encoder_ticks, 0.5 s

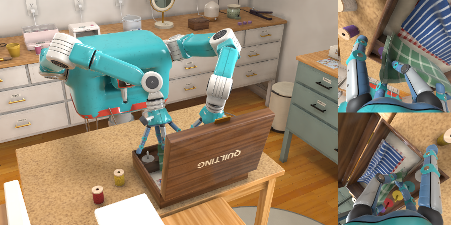R joints 123 25 -108 80 -76 59 78, 553 -1 125, 40 2 -92, -91 6 -40, 0, tips 0 -3 121, 83 0 119, 0 10 120, -76 0 122. L joints 110 39 -104 63 -51 92 30, 527 178 116, -27 1 -96, 95 -14 -27, 0, tips 0 1 124, 75 0 122, 0 -10 126, -75 0 122. Torso joints 341. Base. Camera 1426 -342 794, -80 33 -50, 38 92 0
3452,2338,822,2953,1187,2721,2939,0,0,-3,121,83,0,119,0,10,120,-76,0,122,3299,2497,864,2761,1472,3092,2386,0,0,1,124,75,0,122,0,-10,126,-75,0,122,341,0,0,2048

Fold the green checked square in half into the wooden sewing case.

3422,2292,798,2908,1155,2712,2928,0,0,6,115,85,0,117,0,0,114,-76,0,122,3292,2494,844,2802,1400,2999,2403,0,0,-14,114,75,0,122,0,15,110,-75,0,122,341,0,0,2048
